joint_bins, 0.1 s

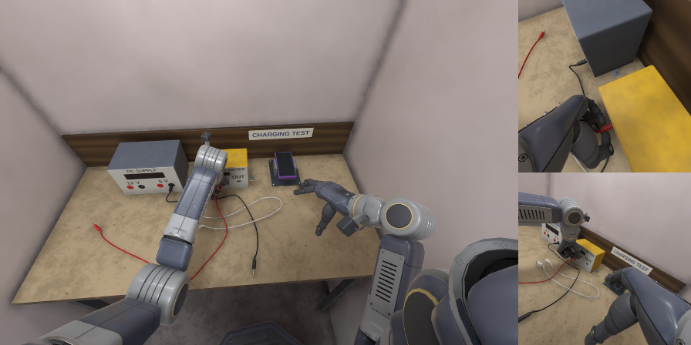R joints 21 -6 10 129 44 -89 -23, 382 -207 159, 16 35 -93, 96 17 23, 96, tips 15 -12 123, 21 106 124, 4 106 125, -13 107 122, -28 104 102. L joints -21 40 -6 59 -10 -87 118, 599 16 43, 28 -49 -82, -12 -87 48, 7, tips 16 -31 107, 18 -61 109, 6 -45 63, -10 -43 56, -22 -41 51. Torso joints 615. Base. Camera 109 -17 672, 63 -13 -76, -21 -98 0

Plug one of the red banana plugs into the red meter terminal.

128 128 128 128 128 128 128 255 128 128 128 128 128 128 128 128 128 128 128 128 128 128 128 129 126 128 136 126 122 127 34 128 128 128 128 129 128 128 127 129 128 129 132 129 129 131 128 128 128 128
